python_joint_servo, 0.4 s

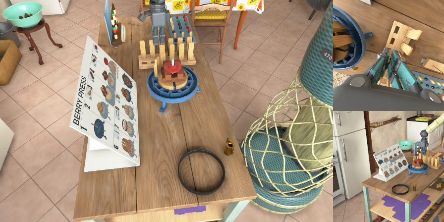R joints 147 46 9 110 -60 -52 36, 664 -446 149, 1 0 -100, -16 -99 0, 8. Torso joints 645. Base. Camera 909 414 726, -19 -61 -77, -95 32 -1
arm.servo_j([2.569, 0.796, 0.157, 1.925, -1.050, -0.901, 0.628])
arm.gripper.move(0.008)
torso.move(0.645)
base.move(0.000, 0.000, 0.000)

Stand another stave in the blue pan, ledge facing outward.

arm.servo_j([2.584, 0.771, 0.346, 1.897, -0.998, -1.069, 0.194])
arm.gripper.move(0.000)
